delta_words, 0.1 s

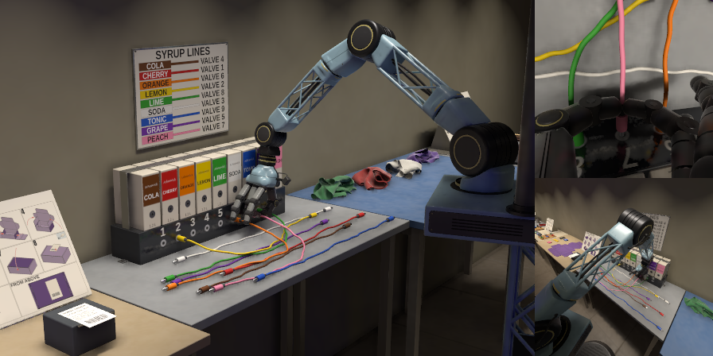R -28 732 2412, -14 98 -15, -64 -21 -74, 0, tips 0 -15 159, 30 95 176, 0 9 160, -30 94 176. Base. Camera 781, 0 24 97, 100 0 0

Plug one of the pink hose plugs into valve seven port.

R left 5 down 4 away 2 close 1t500506496i500500500m500492495r500500500 B500500500
